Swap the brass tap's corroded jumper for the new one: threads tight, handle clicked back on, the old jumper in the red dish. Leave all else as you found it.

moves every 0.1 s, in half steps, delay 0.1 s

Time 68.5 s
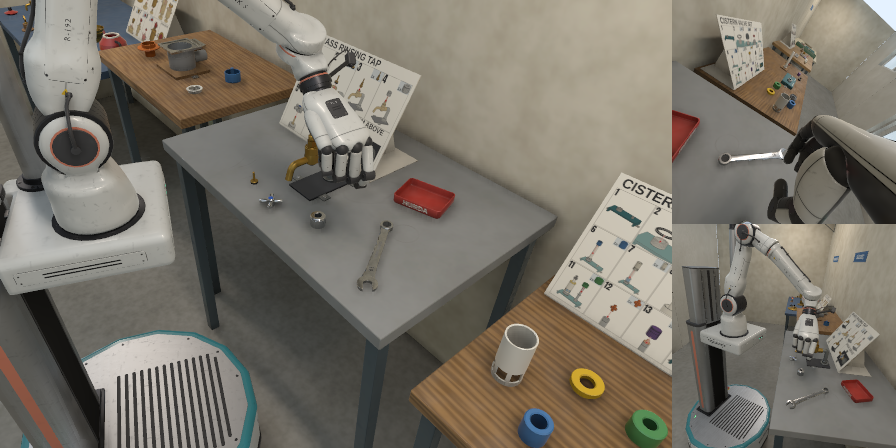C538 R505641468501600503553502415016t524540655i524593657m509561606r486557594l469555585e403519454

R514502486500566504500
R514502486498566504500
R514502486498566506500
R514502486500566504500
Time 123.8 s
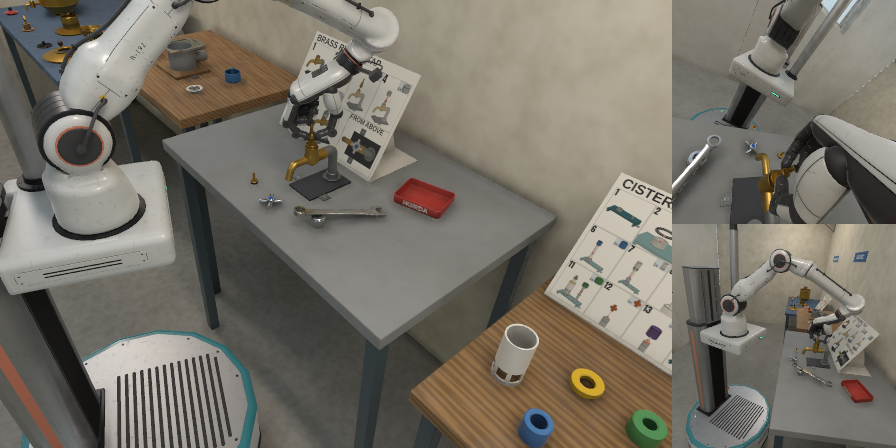C538 R484645518495600500402495482003t524546655i526579656m509561601r486557590l470556581e438544478

R498498496500402500500r499500496
R500498494498404500500m500500496r500501496l500501497
R500498494496402500500m500500496r500501496l500501497
R502498494496402498500
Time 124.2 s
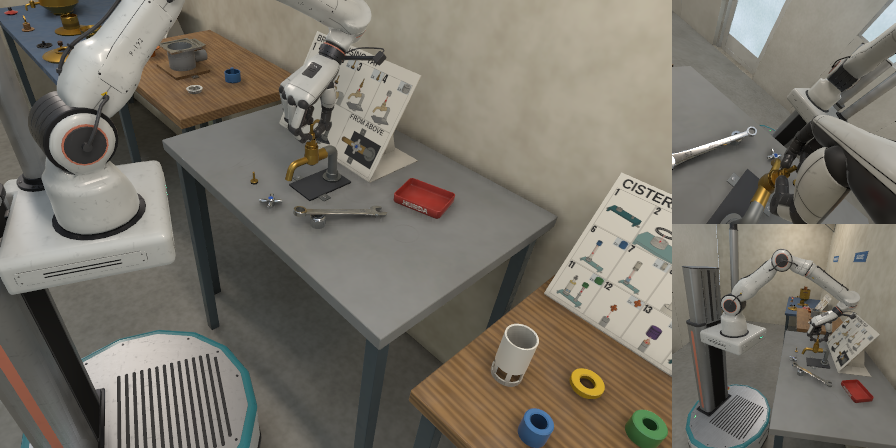C538 R484645518497600498438497422003t524546655i527578656m509561595r486557585l470557576e432543485

R502498494498402498500i501493497m500501496r500501496l500501497
R502498494498402498500
R504498496498404500500
R504498496498404500500m500502498r499502499l500501499
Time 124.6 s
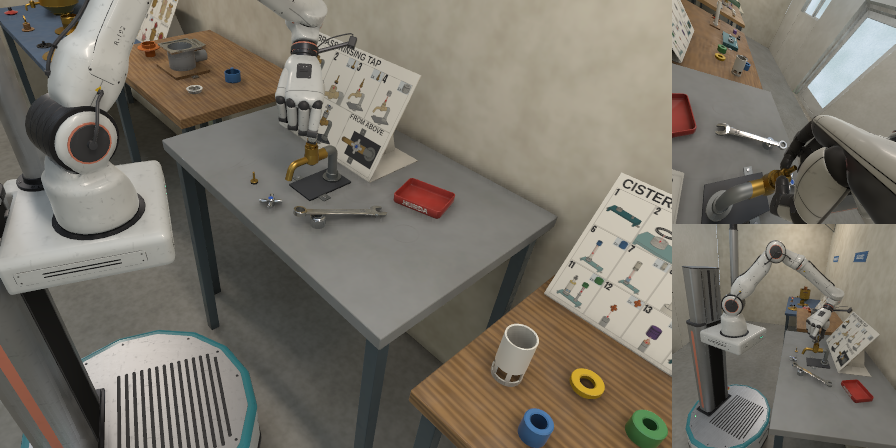C538 R485645517500600497507497400003t523546655i527578656m509562591r486558581l469559573e419534484

R504498496498404498500
R504498496500406498500
R504498498500404498500i500494497r500502499
R504498498500404498500
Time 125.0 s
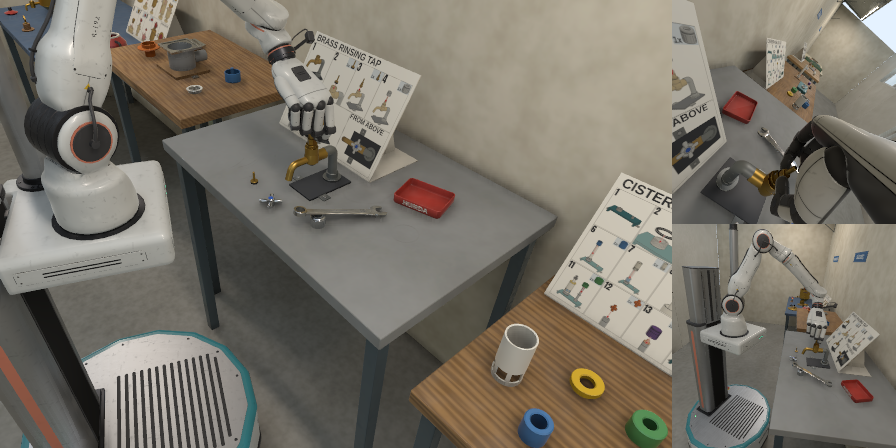C538 R486645517503600497572496430004t523546655i527578656m509564589r486560580l469560572e406524474

R504498498502406500500
R502498498502410500500
R502498498502424498500t504511496i501495498
R502498498504442498500
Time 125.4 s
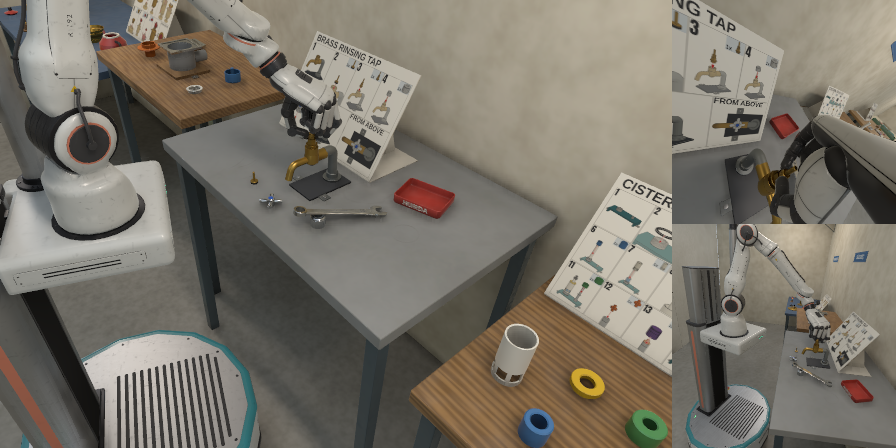C538 R486645518504600499600496493004t523545655i526578656m509564589r486561579l469560572e396518459

R502496496504468500500
R502494496
hold
R502494498
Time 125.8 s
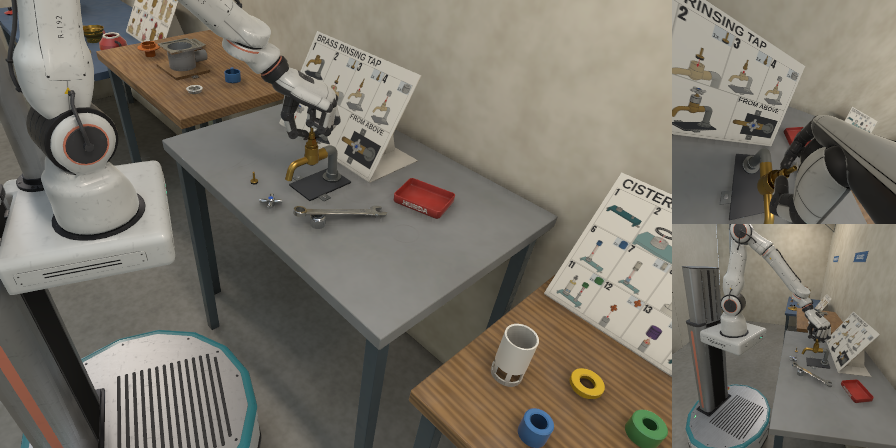C538 R486645518504600501599496514004t524546655i526578656m509564589r486561579l469560572e393517453

hold
hold
R502496498t502510496i501495498
Rt501504498i500498499
R502500496t500499500i500501500
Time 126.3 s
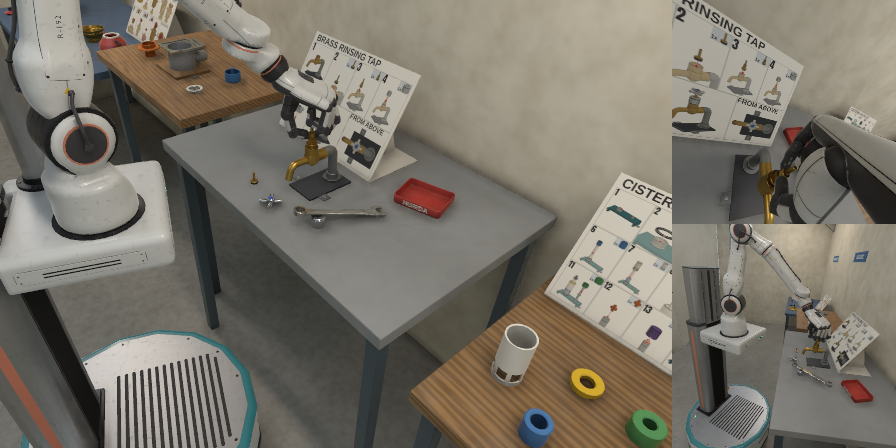C538 R486644518504600501599496514004t524546656i526578656m509564589r486561579l469560572e393517453

R502504496500500500500t500498500
Rt500498500i500502500
Rt500498500i500502500
Rt500496500i499505500m500500501r500500501l500500501
